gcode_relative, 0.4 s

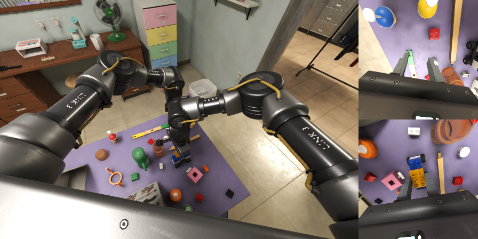R 403 57 114, 0 0 -100, 81 58 0, 31. L 608 123 108, 0 0 -100, -98 -22 0, 46. Base. Camera 124 12 750, 60 10 -80, 16 -99 0

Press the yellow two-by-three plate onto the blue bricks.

T1 G91 G1 X-0.3 Y-0.5 Z-3.2 A0.0 B0.0 C0.0 S0.0
